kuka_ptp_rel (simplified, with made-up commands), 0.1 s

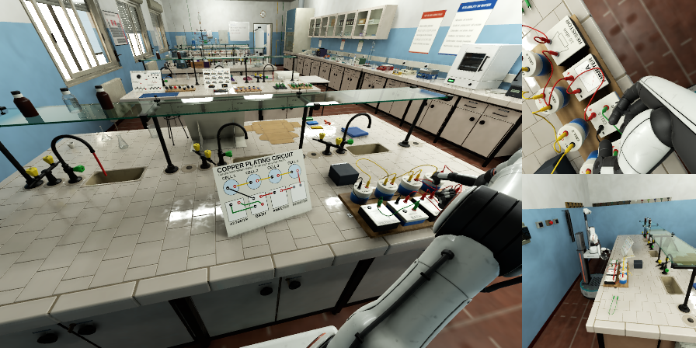R joints 69 34 65 3 80 57, 470 -622 1117, 86 20 -46, -37 -38 -85, 17, tips 24 40 155, 25 94 157, 8 62 105, -14 57 93, -31 55 85. Torso joints 516. Base. Camera 27 137 1599, 80 -15 -58, -18 -98 0

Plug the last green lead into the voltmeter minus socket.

PTP_REL {A1 -1.03, A2 -0.51, A3 0.52, A4 -1.30, A5 -3.24, A6 -3.92}
